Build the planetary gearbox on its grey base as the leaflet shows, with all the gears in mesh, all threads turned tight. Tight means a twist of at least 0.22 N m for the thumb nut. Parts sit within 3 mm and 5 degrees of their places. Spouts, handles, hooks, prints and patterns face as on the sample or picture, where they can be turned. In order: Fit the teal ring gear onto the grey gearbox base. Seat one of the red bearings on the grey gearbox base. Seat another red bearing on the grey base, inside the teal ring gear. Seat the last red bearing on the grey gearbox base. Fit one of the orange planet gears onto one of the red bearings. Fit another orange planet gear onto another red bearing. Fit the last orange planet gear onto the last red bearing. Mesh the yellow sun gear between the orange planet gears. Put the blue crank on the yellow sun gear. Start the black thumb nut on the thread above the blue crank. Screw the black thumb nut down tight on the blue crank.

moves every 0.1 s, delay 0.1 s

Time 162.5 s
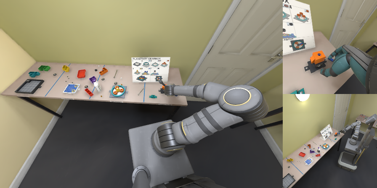C556 R558653366480591537588500547027t513512604i513567606m505537562e572561281

R561521500497512498500e516516501
R548524501497510498500e517519506
R532524503498508499500
R517519503498505499500
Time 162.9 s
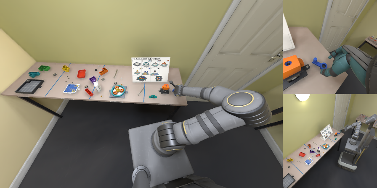C556 R576660366486592536593500536027t513512604i513567606m505537562e578567282

hold
R502505501
hold
hold
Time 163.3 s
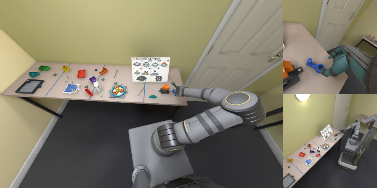C556 R579664366488593535594500533027t513512604i513567606m505537562e579569283

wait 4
R499499501
hold
hold
hold
R499506502
R498512504
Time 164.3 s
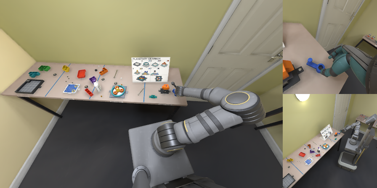C556 R579663367488593535594500533027t513512604i513567606m505537562e579569284

R497521506
R497527507
R497527506
R497523504e510521510
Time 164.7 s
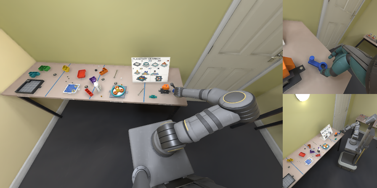C556 R578670368488593535594500533027t513512604i513567606m505537562e582575288

R498514503
hold
hold
R500501500
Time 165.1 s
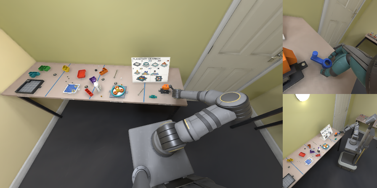C556 R578675369488593535594500533027t513512604i513567606m505537562e584579290

hold
R500500500
Rt500505500i500495500
hold
Rt500505500i500494500
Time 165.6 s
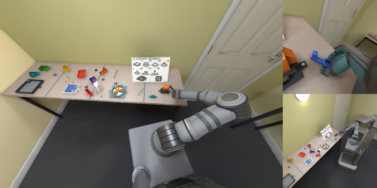C556 R578675369488593535594500533023t513515605i513563606m505537562e584579290

Rt500504500i500494500
Rt500504500i500494500
Rt500504500i500494500
Rt500504499i501495499
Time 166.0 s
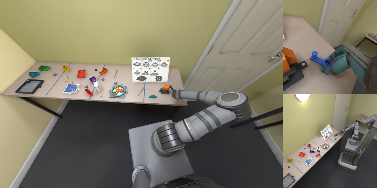C556 R578675369488593535594500533017t513518605i513559606m505537562e584579290

Rt501512497i502487496m500500498
Rt502520494i503480493m500500497
Rt502521494i503480493
Rt502522494i503480493m500500497
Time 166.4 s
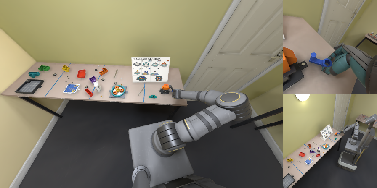C556 R578675369488593535594500533014t513520604i514556605m505537560e584579290

Rt502521494i502479493
Rm500500497
hold
hold
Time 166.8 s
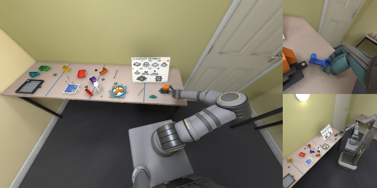C556 R578675369488593535594500533014t512520604i513556605m505537557e584579290

Rt504521493m500500498
hold
R500496501
R500493501t503520494m500500498
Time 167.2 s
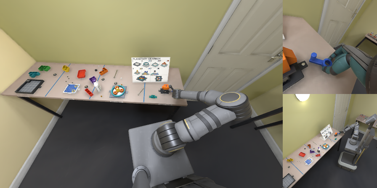C556 R578675369488593535594500533013t513521604i512556605m505537555e584579290

R500487501501502501500
R499484502501504501500
R498480503502508502500
R498478505503512502500
